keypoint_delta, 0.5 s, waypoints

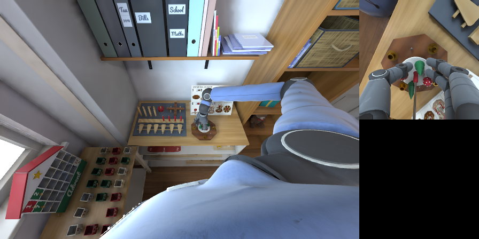R 183 891 588, 4 100 6, -53 -3 85, 30, tips 0 -27 177, 15 26 178, -15 26 178. Base. Head -23 53. Camera 980, 0 80 60, 100 0 0

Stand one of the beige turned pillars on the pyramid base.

R478459501507499513494500492t500500500i500500500m500500500 B500500500 E501500
